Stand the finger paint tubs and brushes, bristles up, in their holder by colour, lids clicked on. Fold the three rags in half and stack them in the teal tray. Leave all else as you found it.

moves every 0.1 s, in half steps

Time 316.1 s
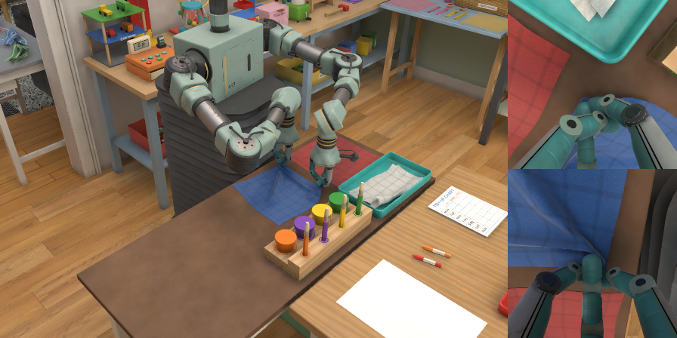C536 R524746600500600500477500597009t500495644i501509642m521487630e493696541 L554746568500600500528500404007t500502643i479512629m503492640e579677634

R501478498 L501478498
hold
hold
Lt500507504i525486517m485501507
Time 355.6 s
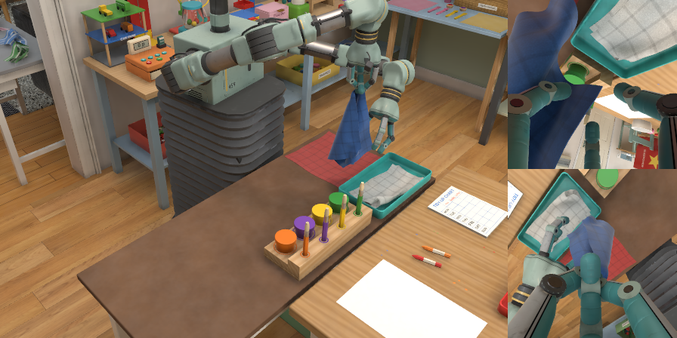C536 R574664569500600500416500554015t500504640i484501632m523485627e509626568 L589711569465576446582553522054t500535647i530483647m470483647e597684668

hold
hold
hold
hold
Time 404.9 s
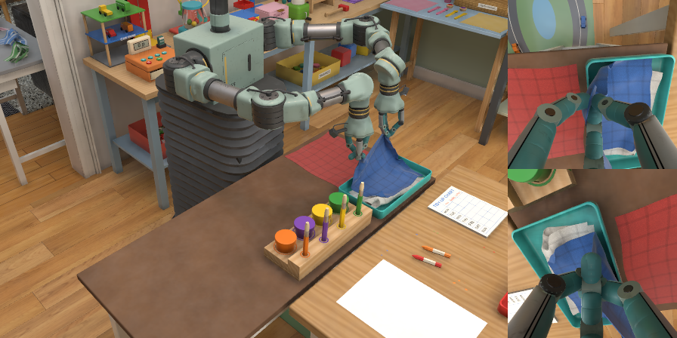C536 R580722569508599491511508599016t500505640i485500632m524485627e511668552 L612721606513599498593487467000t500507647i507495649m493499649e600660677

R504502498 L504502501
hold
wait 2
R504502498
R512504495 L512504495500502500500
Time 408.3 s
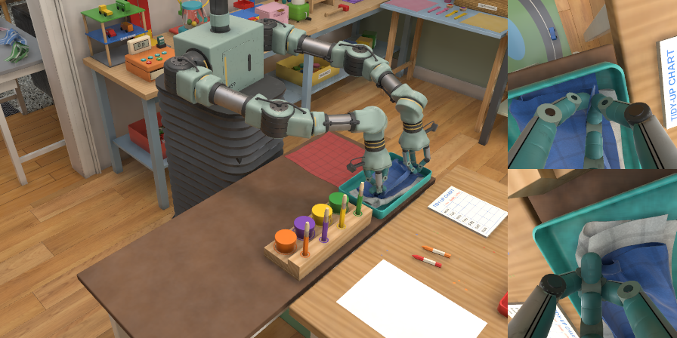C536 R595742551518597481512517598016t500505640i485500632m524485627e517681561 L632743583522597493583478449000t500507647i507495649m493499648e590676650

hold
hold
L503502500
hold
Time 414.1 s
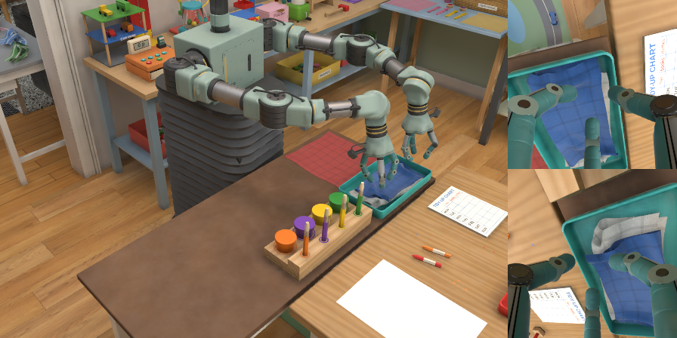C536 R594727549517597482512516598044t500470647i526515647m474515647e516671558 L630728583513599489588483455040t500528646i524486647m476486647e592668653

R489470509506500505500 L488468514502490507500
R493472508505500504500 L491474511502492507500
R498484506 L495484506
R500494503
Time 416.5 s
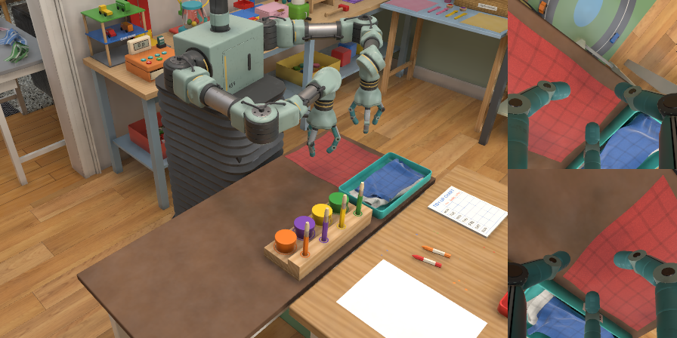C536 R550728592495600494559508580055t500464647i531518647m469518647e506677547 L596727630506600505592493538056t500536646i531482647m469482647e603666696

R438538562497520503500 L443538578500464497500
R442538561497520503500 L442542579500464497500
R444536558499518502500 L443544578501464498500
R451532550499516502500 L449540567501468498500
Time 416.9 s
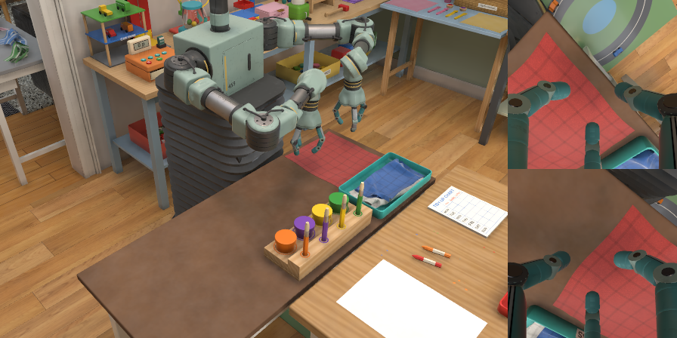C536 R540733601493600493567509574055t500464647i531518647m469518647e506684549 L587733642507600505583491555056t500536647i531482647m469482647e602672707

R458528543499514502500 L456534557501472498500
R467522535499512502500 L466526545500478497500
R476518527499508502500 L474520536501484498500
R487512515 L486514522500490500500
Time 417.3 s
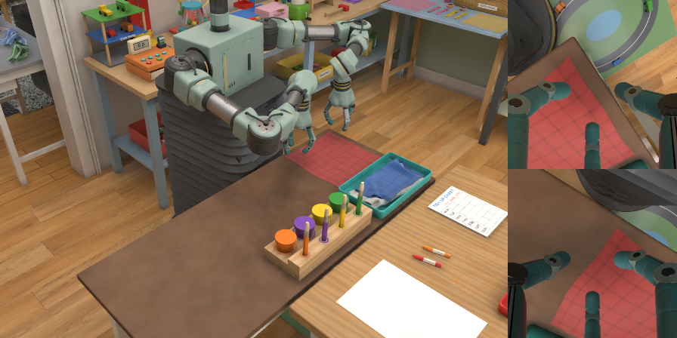C536 R533737608493599493573510568055t500464647i531518647m469518647e507690551 L579738651508599507574489567056t500536647i531482647m469482647e601676713

R496506507500502500500
hold
hold
hold
R503514503 L502512501500502500500
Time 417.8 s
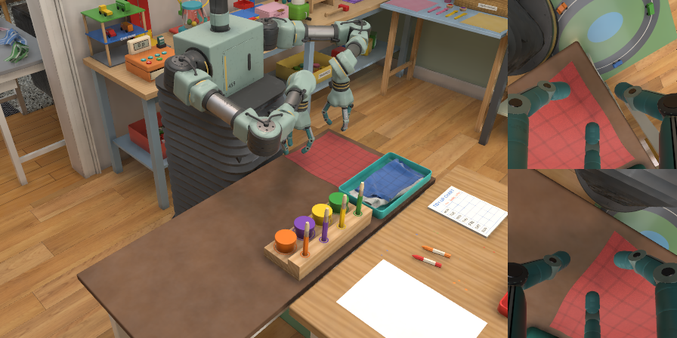C536 R532738608493599493573510568055t500464647i531518647m469518647e507690552 L579738652507599507573490568056t500536647i531482647m469482647e601677714

R502526504499502502500 L502524501500504500500
R502536504 L500534503
R502534504 L500536503500504500500
R502532504500502500500 L500532503500504500500
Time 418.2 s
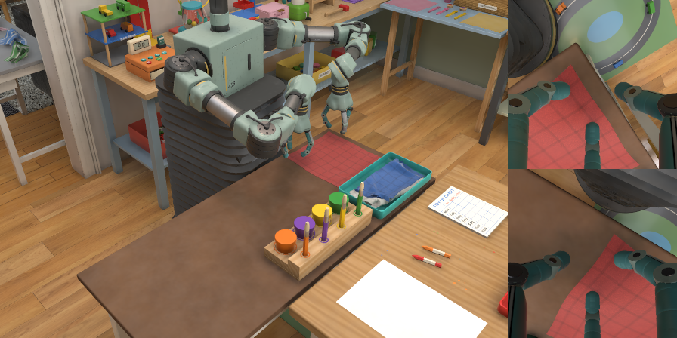C536 R532742609492599492574511567055t500464647i531518647m469518647e507693553 L579743652508599507574490566056t500536647i531482647m469482647e600679714

R500528503 L500528503500504500500
R502526501 L502526501
R503522500 L502524501
R503520500 L503520500
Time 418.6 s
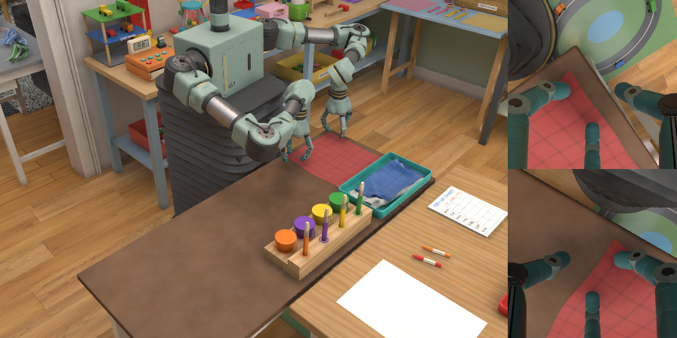C536 R532747609492599493574511566055t500464647i531518647m469518647e506697553 L578747652508599507575490565056t500536647i531482647m469482647e600682714

R502518501 L503518500
R502516501 L503516500
R503512500 L502514501
R503508500
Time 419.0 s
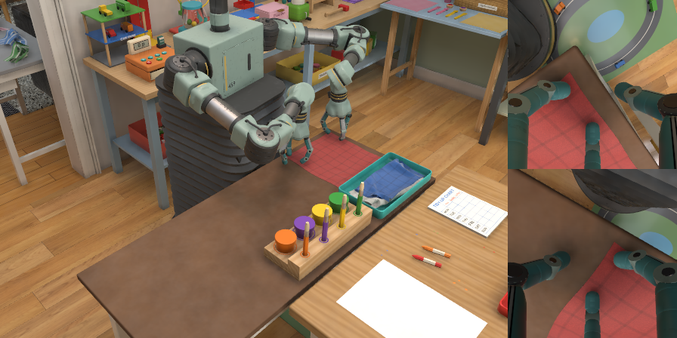C536 R532749610492599493574511566055t500464647i531517647m469518647e506698553 L578749652508599507575490565056t500536647i532483647m469483647e600683714

Ri501501500
Li500499500
L504508501
hold
R503506500t500505499i497499500m503498500 Lt500496500i496501500m504501500
R504506501t500513499i490495500m510494500 Lt500488500i490505500m511505500
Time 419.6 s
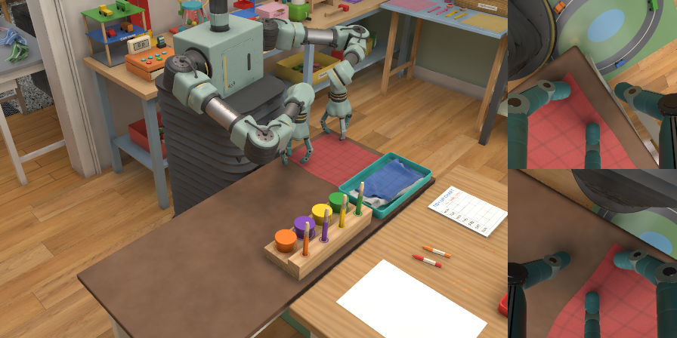C536 R532749610493599493574510566055t500464647i531517646m469518646e505699553 L578749652508599506575490565056t500536647i532483646m469483646e600683714

Rt500512500 L500508500t500488500
R506506502t500511500i496499500m511494500 L500508500t500488500i501499500m500499500
Rt500511500i503503500m500501499 L499508502t500488500
R505506504t500506498i491496497m511495496 L497508503t500495498i492504498m511506497
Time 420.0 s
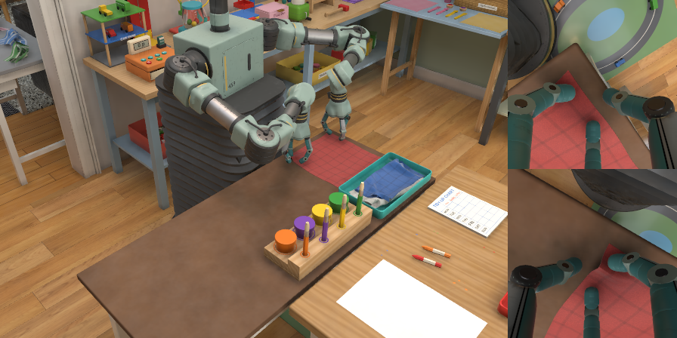C536 R533749610493599493574510566036t500480647i526514646m474514647e506698554 L578749651508599506575490565040t500520647i527485646m471484647e600683714

Rt500502500i497499500m502500499 L497506500t500498500i497501501m504501500
R505504504t500502501i491495501m500501501 L497506500t500497501i491505501m507503501
R506502502i492495501 L497504500t500497501i491505501m498497501
R507504504i491495501m497502501 Lt500499500m502499500
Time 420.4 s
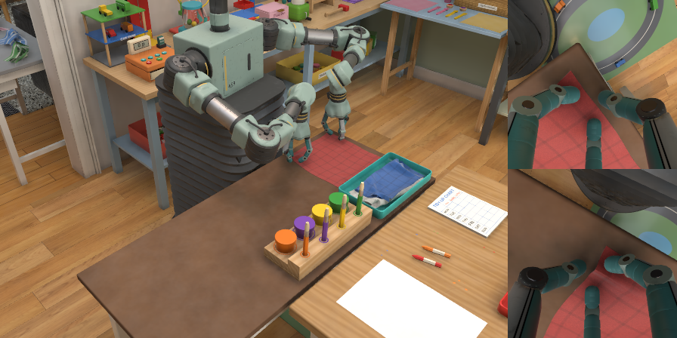C536 R533749610492599493574510566028t500484647i521512647m477513646e506699554 L578749651508599506575490565031t500516647i522488647m473487647e600683713

Rt500510495i489494494m513493495 L498506499t500488495i486507493m518508494
R508506499t500501500i498500499m503498500 L498506496t500499500i496502499m505500500
Rm509495501 Li499501501m508503501
R506500502t500502499i495497499m503498499 L498502496t500499500i499501500m502500500
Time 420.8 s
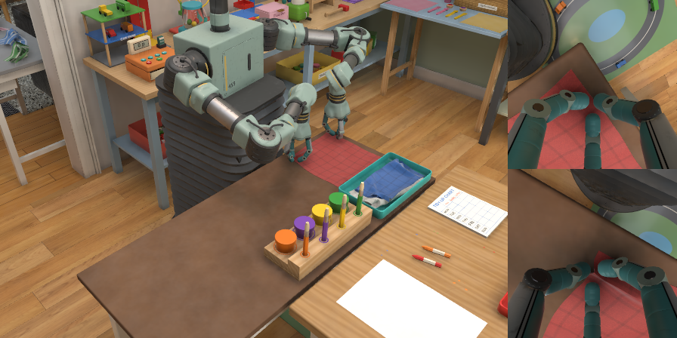C536 R534750611492599493574511566015t500489645i514508645m483510645e507699555 L577750651508599507575490565013t500510645i511494644m482490645e600684712

R506500505t500515492i482490490m515492491 Lt500487493i486508491m514507493
R506502505t500498500i500500501m502499500 L498502499t500502501i501499501m503501501
Rt500493503i503502503 L498502499
R504502501t500497502i502501502m498501502 Lt500508503m497498504
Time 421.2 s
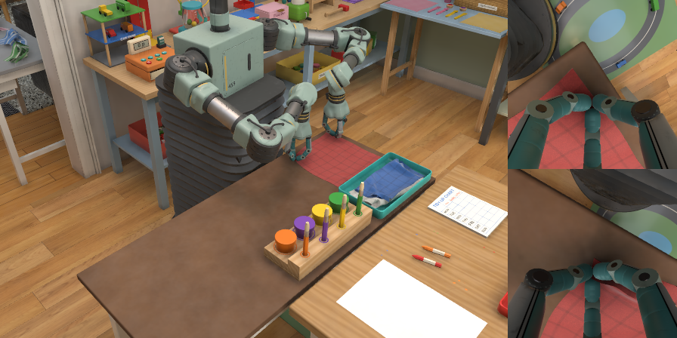C536 R534750611492599493574511566004t500492644i509505643m489506643e507699555 L576750651508599507575490565005t500509645i508495644m489494644e600684711

Rt500509496i490495494m508496495 L501502498
Rt500498501i501501502m500500502
Ri504503503m498501503 Lm499499501
Rt500492503i506503504m496502504
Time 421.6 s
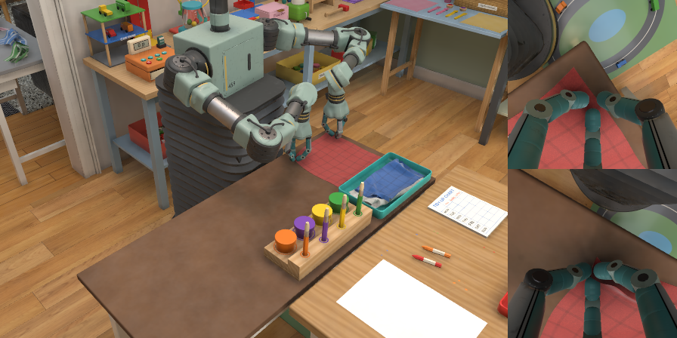C536 R534750611492599493574511566005t500490645i509505645m490506645e507699555 L576750650508599507575490565011t500514646i512494646m488494646e600684711

Rt500497501i504502502
Li502498501m499498502
R504502501t500506500i497498501m503498501 L504500501t500509500i511494501m490493502
L504496501t500517500i520488500m480487501
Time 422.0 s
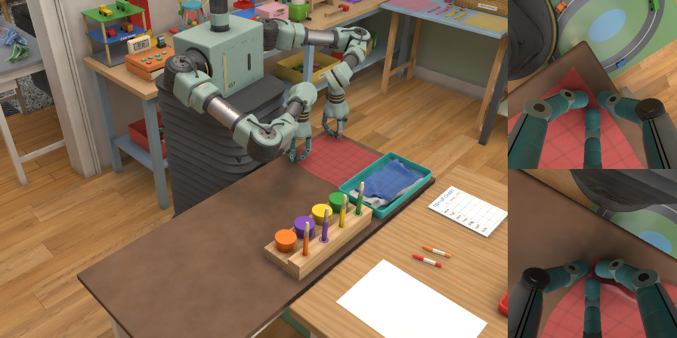C536 R534749611492599493574511566009t500486647i511506646m489506646e507698555 L576749650508599507575490565015t500516646i513492646m488493646e600684711

R506502502t500506500i496498500m504498500 L506492502t500521500i527484499m472483499
Rt500506500i494497500m505497500 L506490502m475485498
R506504502t500506499m505497499 L506490502i506496500m490495499
Rt500507499i498500499m506497499 L506494502i497502501m502502500
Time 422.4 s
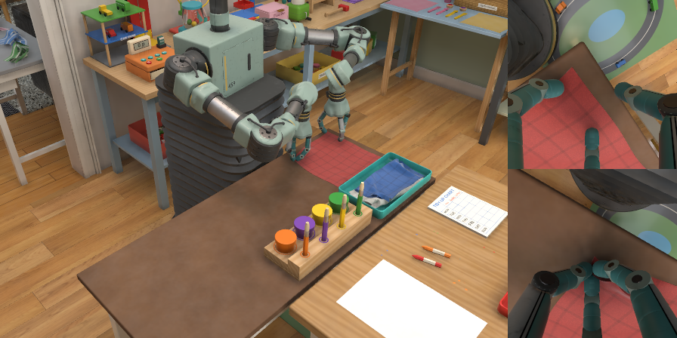C536 R535749612492599493574511566002t500492648i509504648m492504648e508698556 L576748651508599507575490565068t500537646i538478646m461477646e600683712

Rt500503498m507497498 L506500502m507504501
Rt500504498i495499498m504499498 L507502504m506503501
Rt500511494i484492492m514493492
Rt500519489i475487484m523488483 L506502502
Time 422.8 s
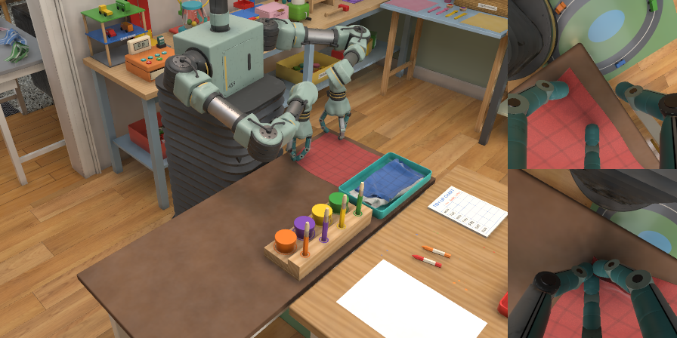C536 R535749612492599493574511566000t500493648i509503648m493503648e508698556 L577747651508599507575490565059t500537646i533481647m467481647e600682712

Rt500524484i469484476m529484476 L506502502
L506502502
Rt500523485 L507502504
Ri471485477
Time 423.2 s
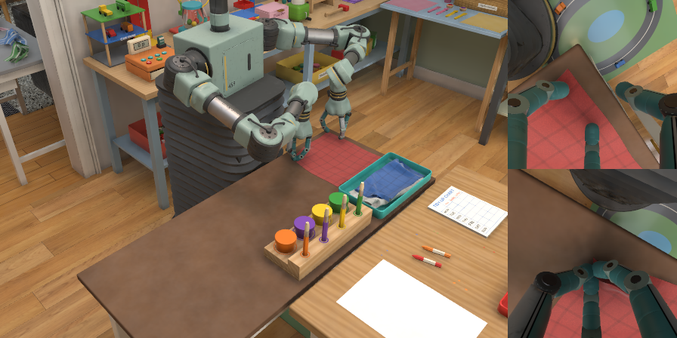C536 R535749612492599493574511566000t500494647i508503647m493502647e508698556 L578747652508599507575490565059t500537646i532481647m468481647e600682713

L507504504
hold
L505504504
Rm528485477
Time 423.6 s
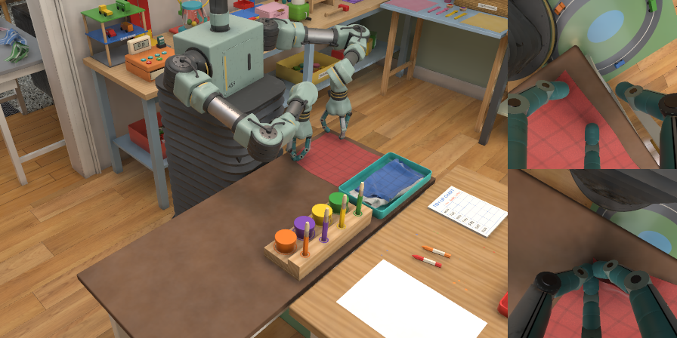C536 R535749612492599493574511566000t500494647i508503647m493502647e508698556 L578747652508599507575490565059t500537646i532481647m468481647e600682714

hold
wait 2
L503504500499498502500
L504504501499496502500
L503504503497496503500
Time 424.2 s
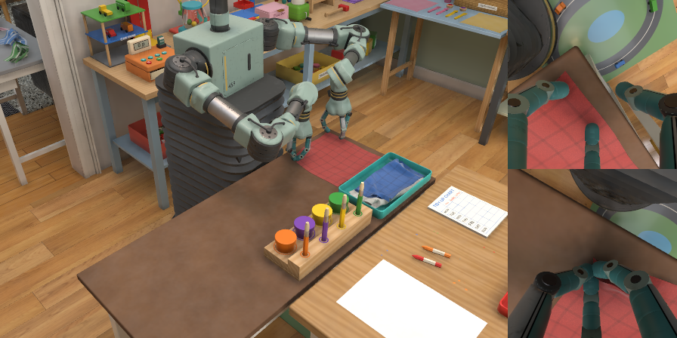C536 R535749612492599493574511566000t500494647i508503647m493502647e508698556 L578748652507600506575490566059t500537646i532481647m468481647e600682714

L503504503497496503500
L502506501497496503500
L502506501499496502500
L502506501499496502500
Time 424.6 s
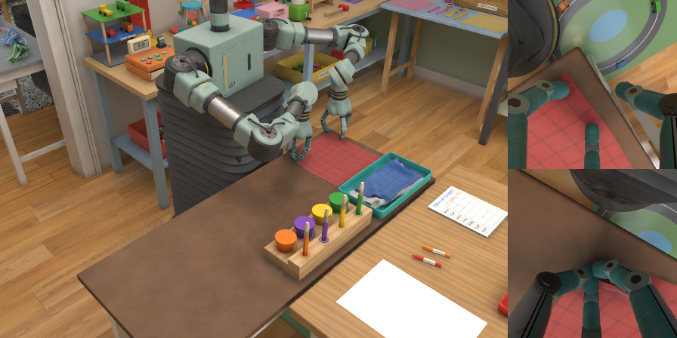C536 R535749612492599493574511566000t500494647i508503647m493502647e508698556 L578748653506600505573492568059t500537646i532481647m468481647e599683716

L502506501499496502500
L503508500
L503510500499498502500
L503512500
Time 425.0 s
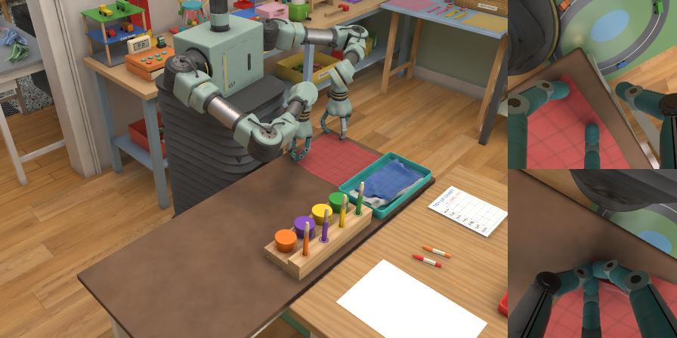C536 R535749612492599493574511566000t500494647i508503647m493502647e508698556 L578749653505600505572493569059t500537646i533481647m468481647e599684716

hold
Li499500500
hold
Li499499500
hold
Lt500496500i496501500m503502500
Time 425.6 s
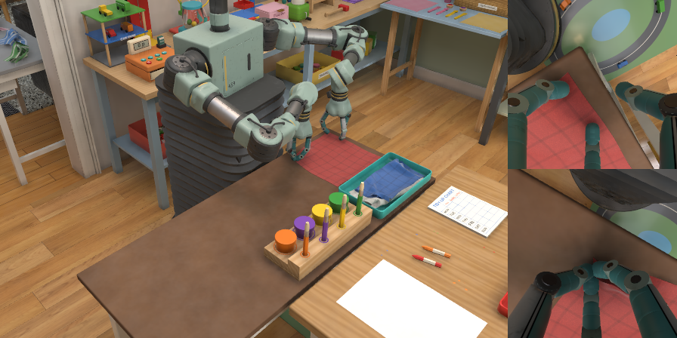C536 R535749612492599493574511566000t500494647i508503647m493502647e508698556 L578749653505600504572494569058t500537646i533482646m468482646e599684717

Lt500488500i489505500m510506500
L503508500
L500510500t500488500i489505500m501500500
L500510500t500488500i500499500m498498500
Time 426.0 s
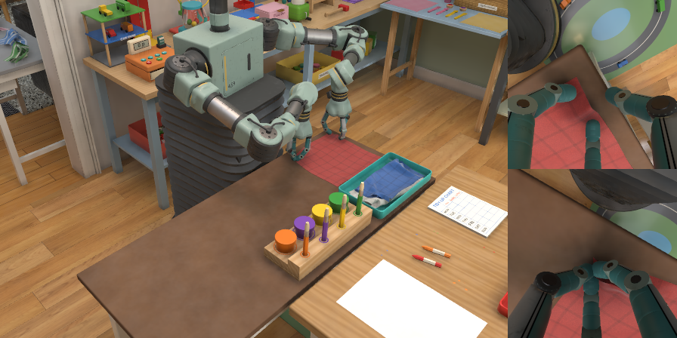C536 R535749612492599493574511566000t500494647i508503647m493502647e508698556 L578749652505600504572494569040t500523647i525486647m472485647e599684716

L500510500t500497500i496501499m505502499
L500510497t500492496i485508494m518509494
Lt500496500i493503500m507502500
L498508499t500497501i492504501m497497501
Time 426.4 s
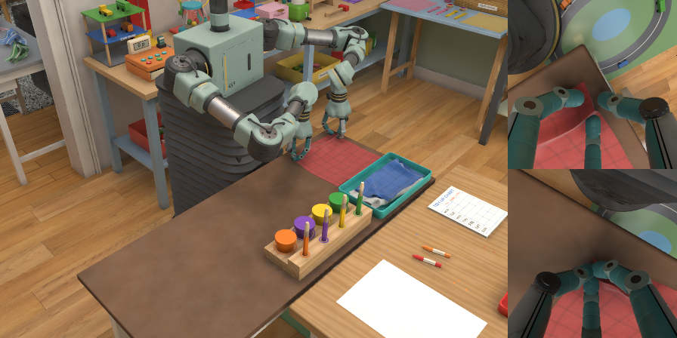C536 R535749612492599493574511566000t500494647i508503647m493502647e508698556 L577750652505600504572493569022t500515645i517491644m481490644e599685715

L498504499t500499502i496502503
Lt500494497i493503497m508504498
L501508496t500484491i482510489m523512490
L501508496t500501501i498500501m504501501
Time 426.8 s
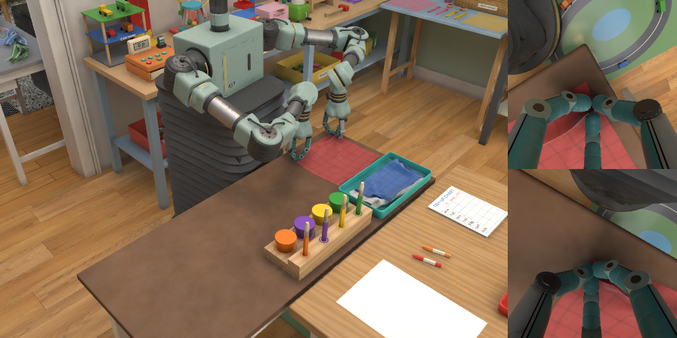C536 R535749612492599493574511566000t500494647i508503647m493502647e508698556 L577750651505600504572493569001t500506642i506496641m489494642e599685715

Lm499499503
L498502499t500503502i503498503m498499502
L498504499t500490495i490506494m511506495
L498504496t500483490i483510488m518510489
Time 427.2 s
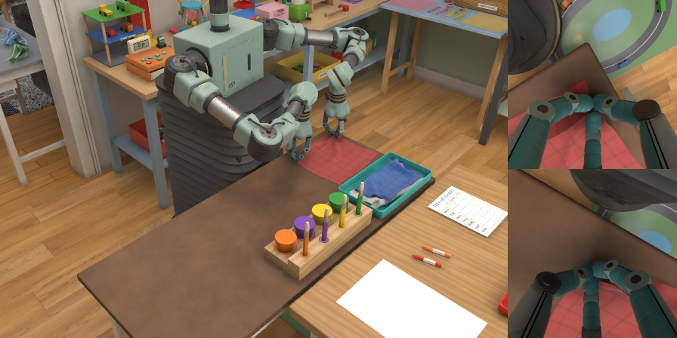C536 R535749612492599493574511566000t500494647i508503647m493502647e508698556 L576750651505600504572493569001t500508644i506497643m490495643e600685714

L500504497t500489494i488507492m513507493
Lt500494497i492504495m507504496
Lt500496499i495502498m504502499
Lt500498499i497501499m502501499
Lt500499500i499500500m501500500
Lt500498500
Lt500493497i492504495m508504496
Lt500487493i485508490m514508491
Lm515508491
Lt500488493i485508490
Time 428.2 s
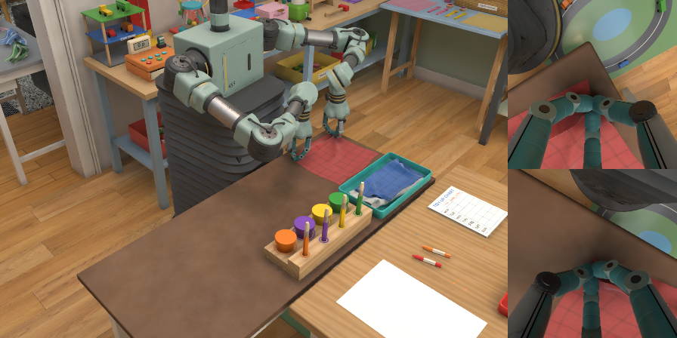C536 R535749612492599493574511566000t500494647i508503647m493502647e508698556 L576750651505600504572493569000t500506644i506497643m491495643e600685713

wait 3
R504498501 L503496500
R506494500 L503490500
R506488500 L503484500
R506486500 L504484498i485508490
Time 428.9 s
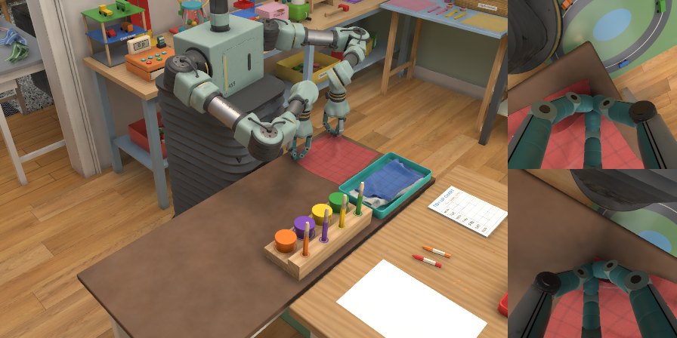C536 R535748612492599493574511566000t500494647i508503647m493502647e508698556 L576749651505600505572493569000t500506644i506497643m491496643e600685713

R506484500 L505484497t500487493
R507484498 L507484495
R507484495 L507484495m515508491
R508484494 L508484494t500487492i484509489
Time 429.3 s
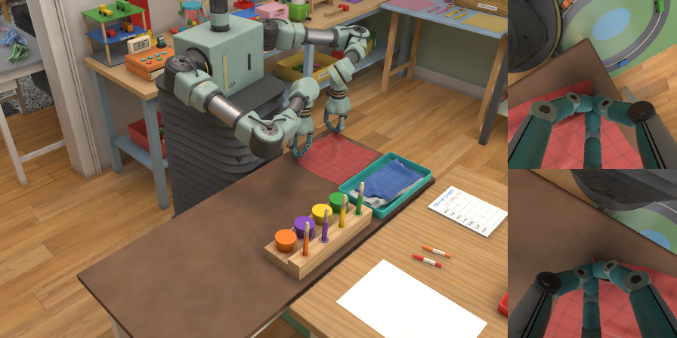C536 R536745611492599493574511566000t500495647i508503647m493502647e509695556 L576745650505600505572493569000t500506645i506497643m491496643e600683713

R508484494 L508484494
R510484495 L508486494
R510486495 L508486494
R510486495 L508486494
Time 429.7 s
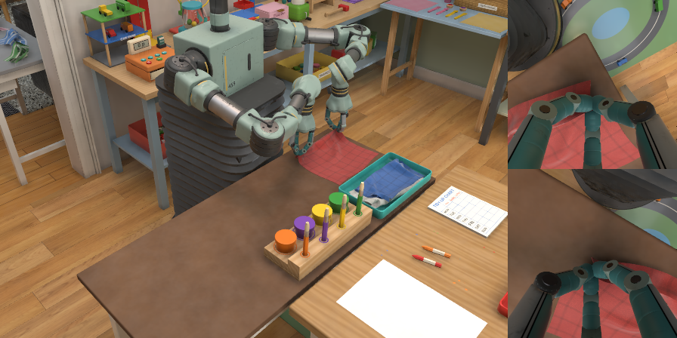C536 R537742611492599493574511566000t500495647i508503647m493502647e509693555 L577743649505600504572493569000t500506645i506497643m491495643e600681712

hold
hold
R503500500
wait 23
R508490494 L508490494
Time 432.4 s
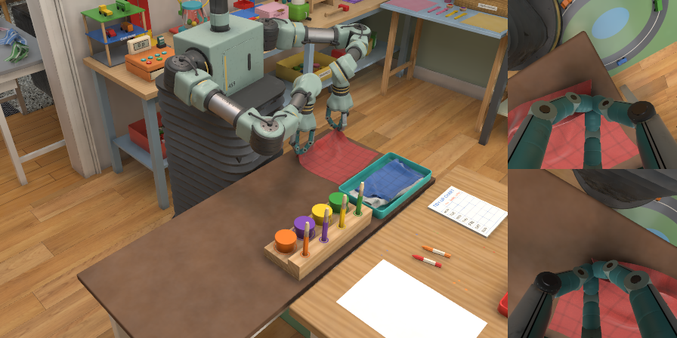C536 R537741610492599493574511566000t500495647i508503647m493502647e510692555 L578742648505600504572493569000t500506645i506497643m491495643e601680712

R515478486 L515478486
R523462477 L523462477
R526456473502498501500 L524456473
R529448470 L528448471
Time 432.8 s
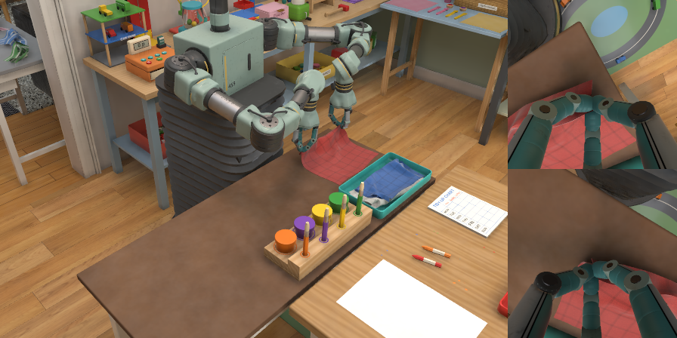C536 R540736607492599493574511567000t500495647i508503647m493502647e510687553 L580736645505600504572493569000t500506645i506497643m491495643e601677710

R530448468500496500500 L529448470
R530446468 L530446468
R530446468 L529448467
R530446468500498500500 L529446467
